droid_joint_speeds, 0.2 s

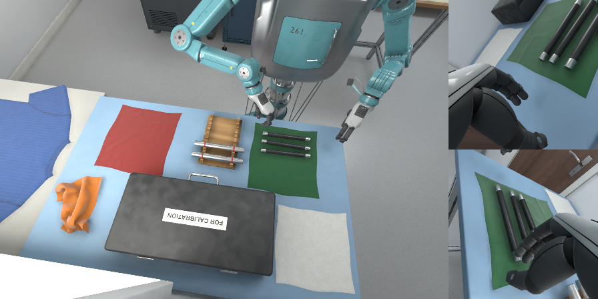R joints 27 48 -60 130 26 -60 27, 334 -107 905, 2 2 -100, 71 71 3, 23, tips 15 28 124, 21 66 125, 5 66 125. L joints -6 37 -15 135 24 -73 16, 349 215 917, 1 0 -100, -93 36 -1, 58, tips 16 -10 124, 21 -83 125, 4 -83 125. Torso joints 391. Base. Camera 905 -213 1683, -46 -3 -89, -14 99 3

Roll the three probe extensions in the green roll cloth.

[-0.05, -0.01, -0.02, -0.06, -0.05, 0.08, -0.01, 0.76, 0.000, 0.000, 0.000, 0.000, 0.000, 0.000, 0.000, 0.000, 0.000, 0.19, -0.02, -0.32, -0.09, 0.13, 0.12, -0.33, 0.49, 0.000, -0.012, 0.000, 0.000, 0.018, 0.000, 0.000, 0.020, 0.000, 0.000, 0.000, 0.000, 0.00]
